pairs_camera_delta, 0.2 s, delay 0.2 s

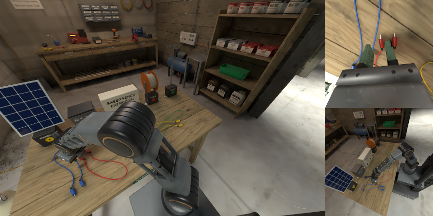R -431 234 542, -41 60 69, 28 -64 72, 32. Base. Camera 601, 0 -75 -66

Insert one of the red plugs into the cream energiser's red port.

position x=+0 y=+4 z=+5 rotation rx=+0.0 ry=+0.3 rz=+0.4 grip=-7 | base forward=+0 left=+0 turn_left=+0.0
